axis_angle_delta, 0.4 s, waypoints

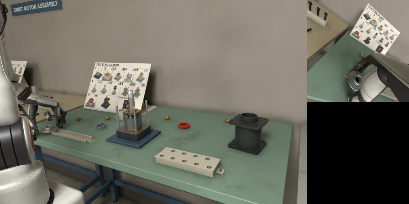R 450 401 24, 1 0 -100, 98 -19 1, 90, tips 21 11 177, 34 122 178, 9 122 178, -14 57 94, -30 56 84. Base. Camera -209 -585 432, 82 49 -28, 50 -86 -5

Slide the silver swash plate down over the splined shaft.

position: 0.0 0.0 0.0; rotation: 0.53 -0.81 0.26 0.1; gripper: 8.0; thumb: 0.0 0.5 0.0; index: 0.0 -0.4 0.0; middle: 0.0 -0.5 0.0; ring: 0.0 0.0 -0.1; little: 0.0 0.0 0.0
base: 0.0 0.0 0.0
